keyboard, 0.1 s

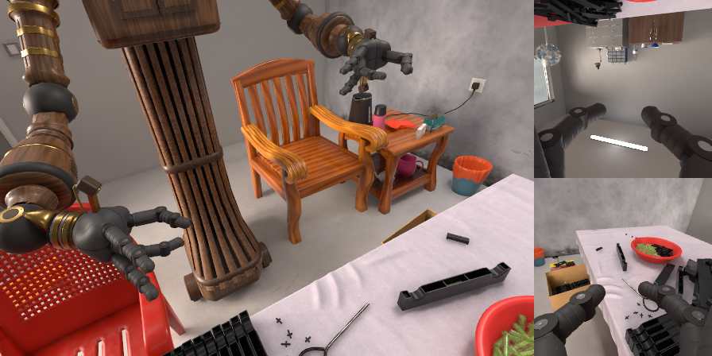R -178 290 309, 98 18 3, 5 -14 -99, 33, tips 0 -28 144, 23 100 132, 0 24 146, -23 100 132. L 245 146 581, 13 16 -98, 99 -8 12, 36, tips 0 28 145, 23 -100 131, 0 -25 146, -23 -100 131. Camera 528, -6 54 84, 99 11 0

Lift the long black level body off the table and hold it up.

R> d3 f2 z3 L> d3 r4 s4 k4 q4 j6 x1 index 0 1 1 ring 0 1 1
